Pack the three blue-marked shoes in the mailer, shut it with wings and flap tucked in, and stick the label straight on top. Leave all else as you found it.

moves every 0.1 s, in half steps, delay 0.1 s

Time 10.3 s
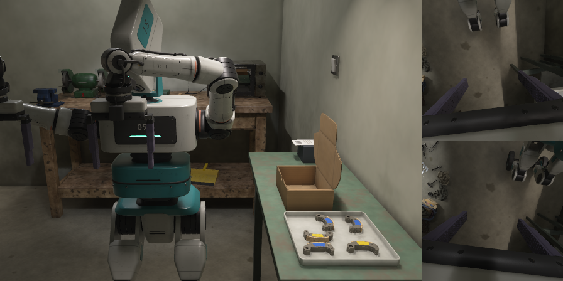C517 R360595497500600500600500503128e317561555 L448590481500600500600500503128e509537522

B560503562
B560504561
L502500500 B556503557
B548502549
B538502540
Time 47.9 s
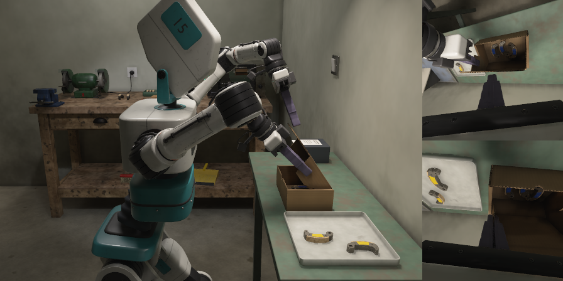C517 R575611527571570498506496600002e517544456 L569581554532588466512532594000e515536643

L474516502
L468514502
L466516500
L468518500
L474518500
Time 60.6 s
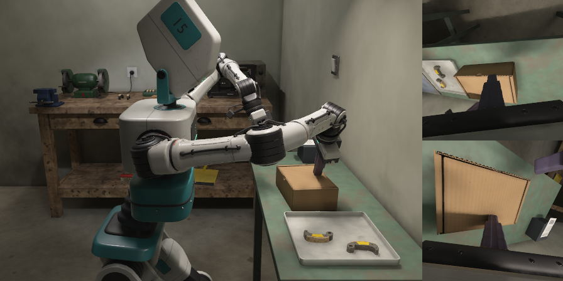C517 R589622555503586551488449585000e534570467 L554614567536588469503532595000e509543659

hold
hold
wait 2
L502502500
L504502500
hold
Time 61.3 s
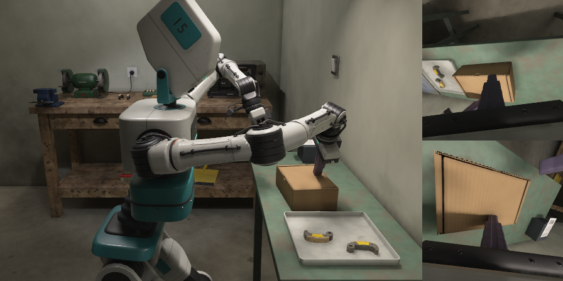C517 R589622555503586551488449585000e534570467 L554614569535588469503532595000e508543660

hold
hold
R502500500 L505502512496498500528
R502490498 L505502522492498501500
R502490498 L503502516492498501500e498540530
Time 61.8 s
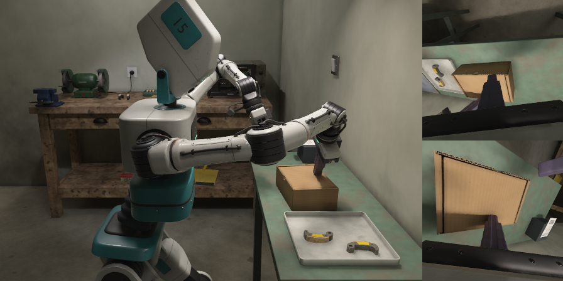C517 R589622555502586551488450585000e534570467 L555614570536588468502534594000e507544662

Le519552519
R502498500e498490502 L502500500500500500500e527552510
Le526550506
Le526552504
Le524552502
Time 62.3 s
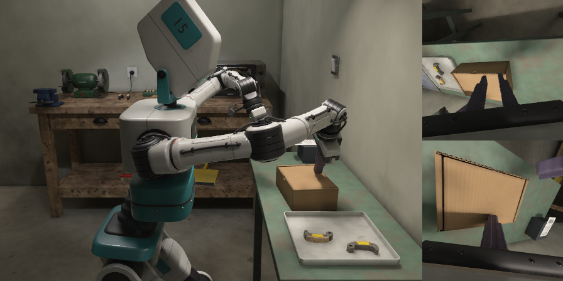C517 R589621555503586551488450586000e534568468 L555614572536587466502536593028e511557667

Le524552498
Le524552496
Le524552492
Le523556490
Le523556486
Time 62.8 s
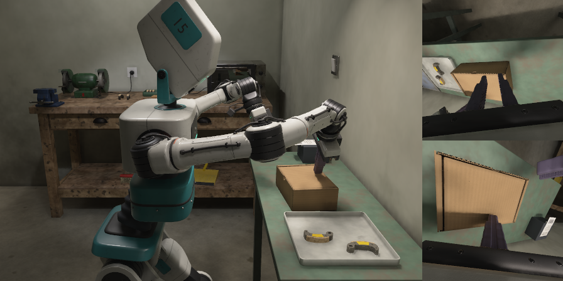C517 R589621555503586551488450586000e534568468 L555614572536587466502536593028e518572667

Le523554482
Le523556481
Le521558477
Le520556473
Le520558469
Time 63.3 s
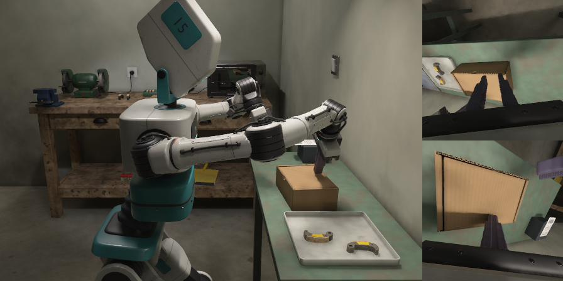C517 R589621555503586551488450586000e534568468 L555614572535587465502536593028e524588662

Le521562459
Le519562455
R500498498498500500514 L500502502e513558459
R497482484492500499500 L508502526490496501500e475538522
R496460468486502497500 L516504557476492500500e425528583
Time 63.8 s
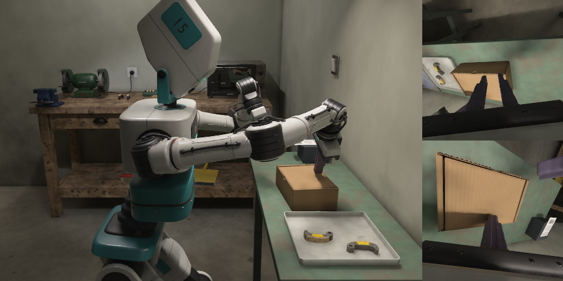C517 R589620554503587550488451586001e534568468 L555614572535586464501538593028e529605652

R491454452478504495500 L521504581466490500500
R490464439472504494500 L524504591462488500500
R492472436472502494500 L524504587464488500500
R492476442476502494500 L521502579468490500500
R493478448478502495500 L521504573470490500500
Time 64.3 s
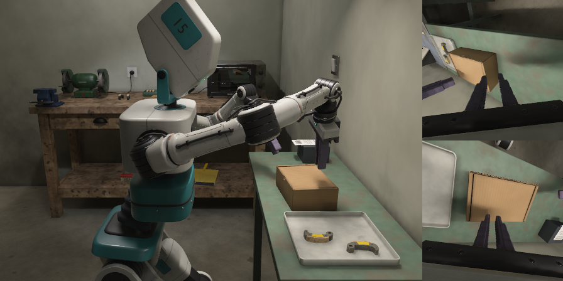C517 R587610539509595529488472595014e529557466 L562615595540571442492565575028e498612677

R493484458482502497500e486472501 L521504573470490502500
R496490472486502497500 L523504579470490502500
R497492480490502499500 L525506585470490500500
R497494488 L526508595468490500500e472570468
R500498496498500500500 L527510603464488502500
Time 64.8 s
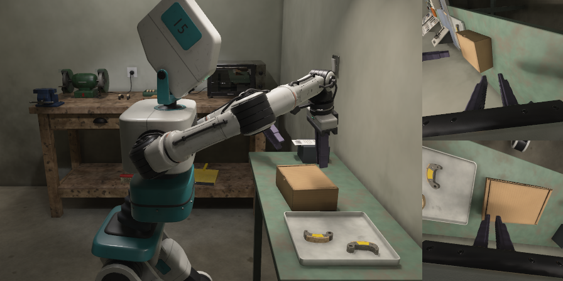C517 R585606530512598516489486598014e526551465 L568616617546551427487585551028e476620680

L527512605464488502500
R500502502 L529512606464490502500
L529510606464490502500
L531512602466490502500
L532516588470490502500
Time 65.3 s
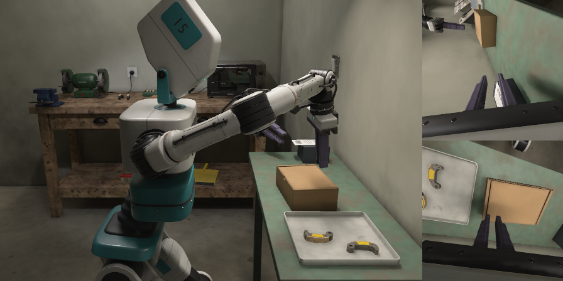C517 R585606530512598515489486598014e526551466 L576618648554524419482597517028e475631674

L532518566474492502500
L528518528484496503500
L520518497494498502500
L509510489
L504504496
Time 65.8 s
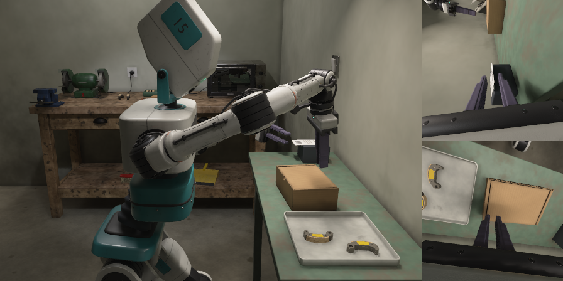C517 R585606530512598515489486598014e526551466 L583622659558511419481598500028e483631672

hold
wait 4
L498500500
hold
hold
L502500498
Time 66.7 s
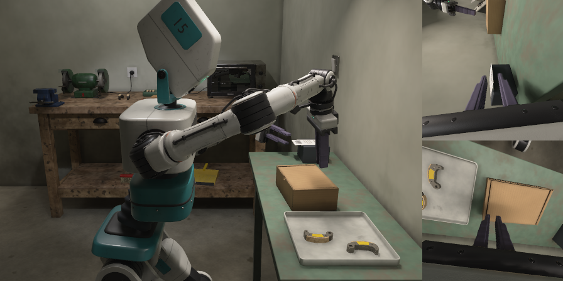C517 R585606530512598515489486598014e526551466 L583622658558511419481598500028e483631672

L507500490
L513502479
L520504471
L526504466
L522504469
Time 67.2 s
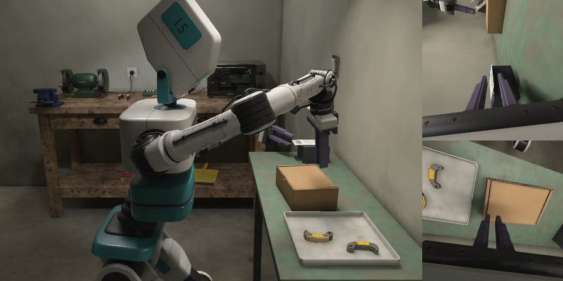C517 R585606530512598515489486598014e526551466 L586623653558511419481598500028e484632671

L515502477
L507500490
L502500498
hold
L500500500500500500472
L500500500
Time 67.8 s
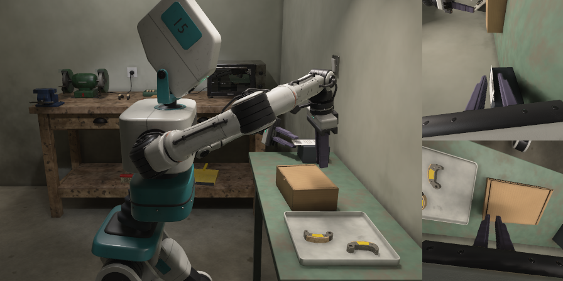C517 R585606530512598515489486598014e526551466 L589623649558511419481598500028e486634669

L500502500
hold
hold
hold
hold
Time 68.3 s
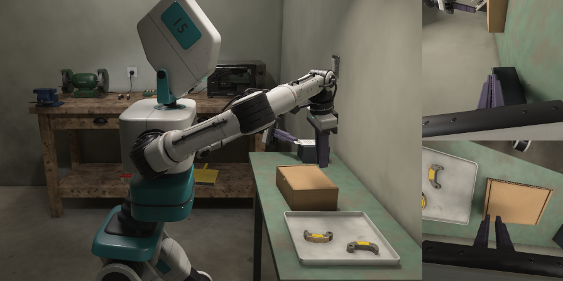C517 R585606530512598515489486598014e526551466 L589622649558510419483599500000e486634669

hold
L496500504
L495486508
L491462513
L489442509
L487440479
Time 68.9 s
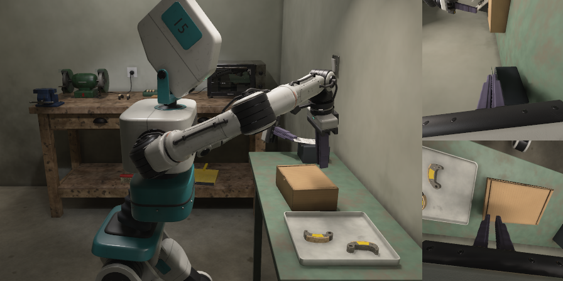C517 R585606530512598515489486598014e526551466 L588618651558511419481598500000e486632670

L485446447500498500500
L483470421e468520494
L482492405498498500500
L482502399498498500500
L479504397500498500500
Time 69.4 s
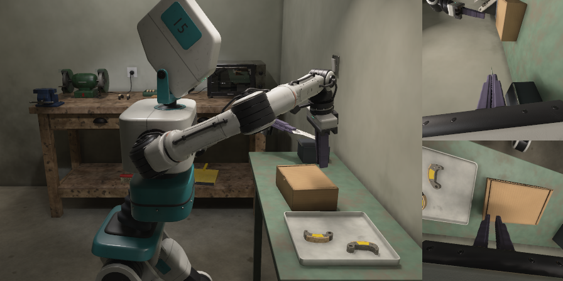C517 R585606530512598515489486598014e526551466 L584607635559512420480598500000e480634670

L479504397500498500500
L482504399
L482502399500498498500
L481502397
L481504397500498500500
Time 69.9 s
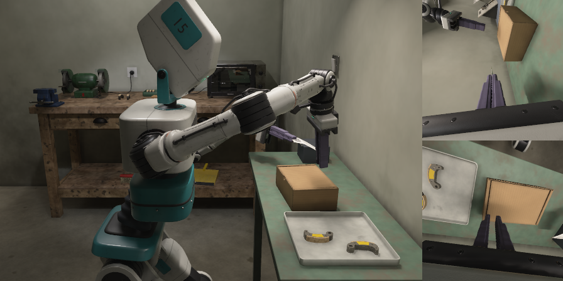C517 R585606530512598515489486598014e526551466 L579608606561512422481598500000e474641665

L482504399
L482504399500498500500
L482504399500496500500e526526466
L482504399e533538446
L482504399500498500500
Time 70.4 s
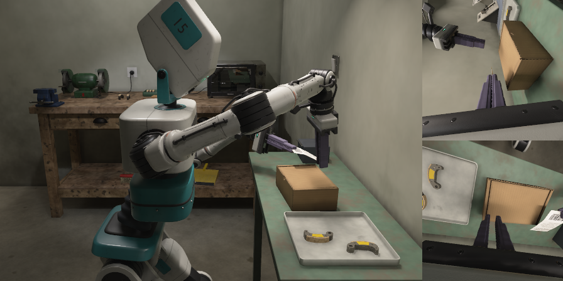C517 R585606530512598515489486598014e526551466 L573609577563512424481598499000e478645660

L484502405500498500500
R500500500 L485502417500498500500
L488502441
L494502464
L497502484
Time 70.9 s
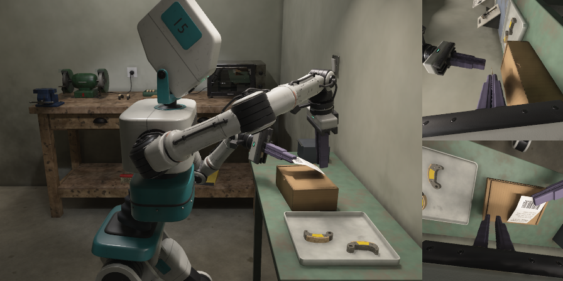C517 R585606530512598515489486598014e526551466 L569610553565511425481598498000e486655641

L500500496500500500500
L500500500
hold
R500500502 L500502500
R503504508498500500500 L500506500
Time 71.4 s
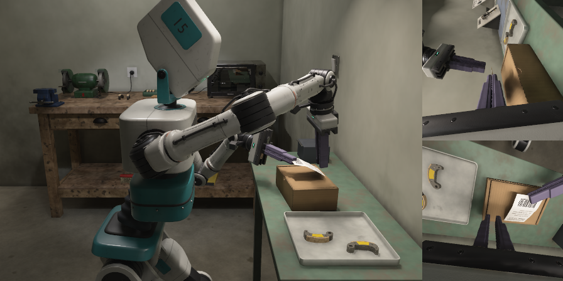C517 R585606530512598515489486598014e526551466 L568610551565511425481598498000e486655639

R505508520496500500500 L500510500
R508516538490502503500 L500518500
R513522551486502505500 L498524500
R516528559486500503500 L498524500
R514530559486502503500 L498522500
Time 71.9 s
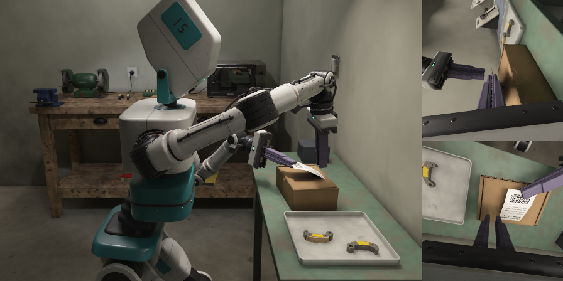C517 R587609538510599508490493599014e530551477 L568614551565511425481598498000e483656640

R509532548490502503500 L496522500
R504534534 L496522500
R503530518 L498516498
R501524510500500498500 L498512498
R498522506e502502504
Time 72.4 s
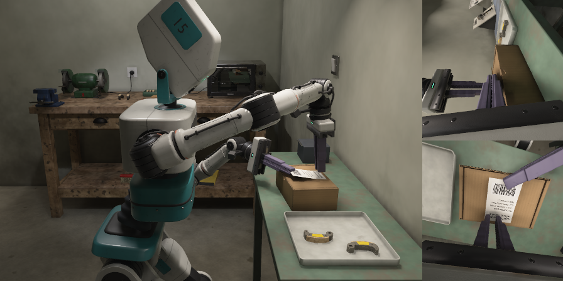C517 R590618549508600501491500600014e533556493 L568619551565511425481598498000e478657641

R500520502
R500518500
R500518500
R500514500
R502512500 L500500500500500500510
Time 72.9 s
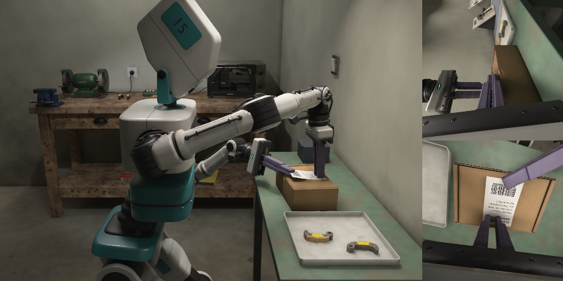C517 R589623550509600501491500600014e534558493 L567620551565511425481598498000e477657641

L502498500500500500509
R502512500 L502494500
hold
hold
hold
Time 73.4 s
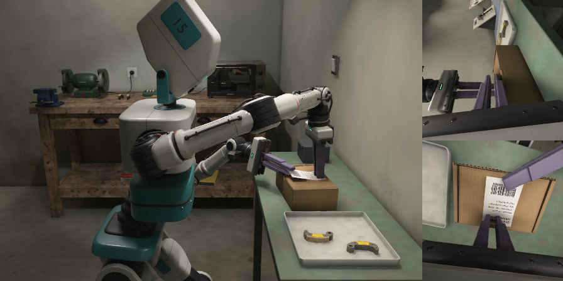C517 R589623550509600501491500600014e534558493 L567619551565511425481598498008e478657641

hold
hold
L492498505498504500500
L480494507498510500500
L473490514498514500500
R502510500 L473486518498514500500
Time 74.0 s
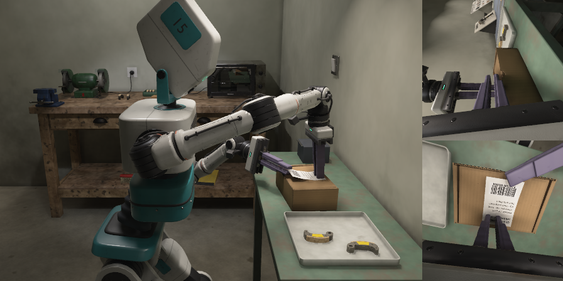C517 R589623550509600501491500600014e534558493 L564618552561510422481598498008e477655644

R502496502 L476478530498514500500
R502484506 L483468545496514500500
R500482524 L488466561496514500500
R495492540 L491466571498512500500
R496510530 L491468579498508500500e465454548
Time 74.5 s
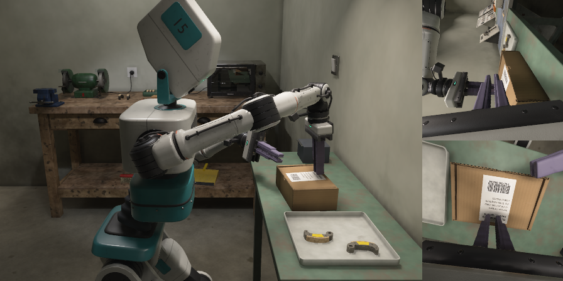C517 R589621553509600501491500600014e534557495 L559611564550509414481598499008e475642664

R501522510 L493472583498506500500e459478523
R500520500 L495476576498506500500e466494508
R500512500 L496480566498506498500e476500502
R500512500 L497488548e486504497
R500510500 L498494528
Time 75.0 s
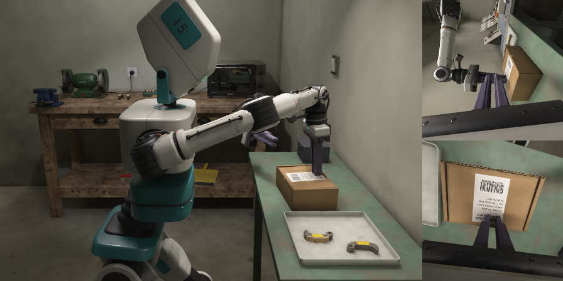C517 R589623556509600501491500600014e534559498 L557603585546507411482598498008e467635671

R498498500 L501498512
R492484499 L502500504
R466482496e490470477
R441494494
R456510495
